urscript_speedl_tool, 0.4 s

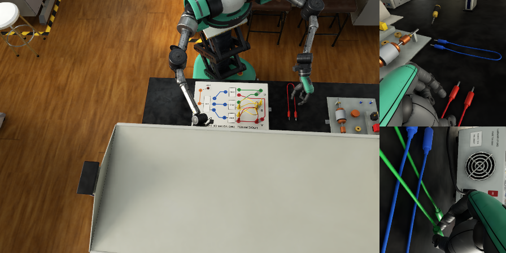R -76 1372 402, -51 75 -41, 63 0 -78, 0, tips 15 36 124, 16 58 126, 7 44 66, -10 40 59, -21 40 53. L 463 1332 700, -40 85 -34, -64 0 77, 19, tips 15 -24 124, 15 -71 125, 7 -44 74, -10 -40 66, -21 -39 59. Base. Camera 1396, -8 92 39, 100 8 0

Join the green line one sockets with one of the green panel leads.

speedl(in_tool([-0.018, 0.029, -0.070, -0.03, 0.29, 0.37]), a=5) # right
rq_move(254) # right
set_thumb([0.000, -0.006, 0.002]) # right
set_index([-0.002, 0.007, 0.002]) # right
set_middle([0.000, 0.000, -0.002]) # right
set_ring([-0.001, 0.003, -0.002]) # right
set_little([-0.001, 0.002, -0.003]) # right
speedl(in_tool([0.000, 0.000, 0.000, 0.00, 0.00, 0.00]), a=5) # left
rq_move(205) # left
set_thumb([0.000, 0.000, 0.000]) # left
set_index([0.000, 0.000, 0.000]) # left
set_middle([0.000, 0.000, 0.000]) # left
set_ring([0.000, 0.000, 0.000]) # left
set_little([0.000, 0.000, 0.000]) # left
set_base([0.000, 0.000, 0.000])
